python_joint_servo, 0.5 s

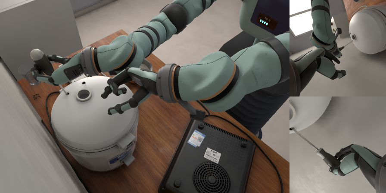R joints 83 15 -18 41 -12 -78 -5, 771 -261 392, 27 -96 -11, 95 28 -12, 23, tips 13 20 104, 20 56 106, 6 56 105. L joints 127 24 -137 48 36 37 18, 724 -46 427, 85 -25 -47, 28 96 0, 15, tips 13 -20 104, 13 -59 105, 5 -37 62. Torso joints 242. Camera 834 185 778, -39 -45 -80, -76 65 1
right.servo_j([1.450, 0.260, -0.316, 0.716, -0.209, -1.365, -0.095])
right.gripper.move(0.023)
right.move_thumb(0.013, 0.020, 0.104)
right.move_index(0.020, 0.056, 0.106)
right.move_middle(0.006, 0.056, 0.105)
left.servo_j([2.218, 0.418, -2.388, 0.829, 0.631, 0.643, 0.322])
left.gripper.move(0.015)
left.move_thumb(0.013, -0.020, 0.104)
left.move_index(0.013, -0.059, 0.105)
left.move_middle(0.005, -0.037, 0.062)
torso.move(0.242)

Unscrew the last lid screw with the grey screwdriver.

right.servo_j([1.378, 0.285, -0.308, 0.856, -0.184, -1.368, -0.138])
right.gripper.move(0.008)
right.move_thumb(0.017, 0.038, 0.100)
right.move_index(0.019, 0.046, 0.103)
right.move_middle(0.005, 0.048, 0.102)
left.servo_j([2.217, 0.414, -2.390, 0.824, 0.630, 0.645, 0.324])
left.move_index(0.012, -0.059, 0.105)
left.move_middle(0.005, -0.037, 0.063)
